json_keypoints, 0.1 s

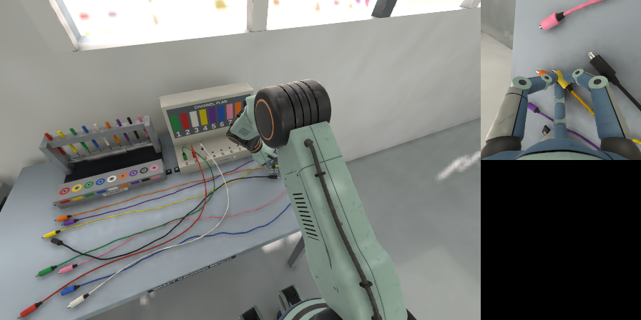R 483 -194 15, -20 -61 -77, 24 73 -64, 12, tips 0 -14 145, 14 4 145, -12 4 145. Base. Camera 47 177 631, 62 -29 -73, -42 -91 0
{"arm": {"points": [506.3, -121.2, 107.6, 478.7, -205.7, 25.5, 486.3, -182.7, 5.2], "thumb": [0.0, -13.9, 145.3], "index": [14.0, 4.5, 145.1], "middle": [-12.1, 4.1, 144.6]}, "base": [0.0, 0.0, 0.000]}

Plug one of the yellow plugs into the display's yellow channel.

{"arm": {"points": [505.8, -121.7, 105.3, 479.7, -202.4, 19.8, 484.5, -187.9, 6.9], "thumb": [0.0, -8.2, 142.4], "index": [4.1, 2.6, 140.2], "middle": [-4.1, 2.1, 141.6]}, "base": [0.0, -0.1, 0.000]}
